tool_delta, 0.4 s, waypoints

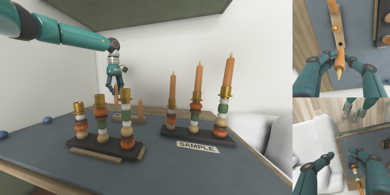R 254 -49 56, 1 100 0, -91 1 42, 34, tips 0 -26 146, 12 25 147, -12 25 147. L -168 73 532, 0 100 0, -46 0 -89, 11, tips 0 14 145, 12 -15 146, -12 -14 146. Base. Head 46 11. Camera 245, 0 19 98, 100 0 0

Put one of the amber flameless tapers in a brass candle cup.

R500500501501498500499t500501500i500500500m500500500 L537526420500499488489t500483491i500517493m500513494 B500500500 E499500
